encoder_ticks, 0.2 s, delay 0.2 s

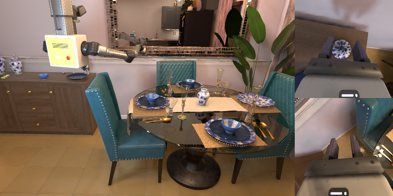R joints 66 41 -39 59 -138 64 18, 754 -499 318, 69 -16 -71, -23 -97 0, 35. L joints 69 31 -98 54 33 -36 -104, 751 336 68, 71 18 -68, 25 -97 0, 55. Torso joints 480. Base. Camera -1431 -1129 680, 89 24 -39, 26 -97 1
2796,2518,1602,2717,481,2779,2256,35,2829,2402,928,2666,2425,1636,865,55,480,0,0,2048

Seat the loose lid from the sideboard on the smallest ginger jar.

2796,2518,1602,2717,482,2779,2256,35,2813,2389,930,2635,2415,1655,870,55,480,0,0,2048
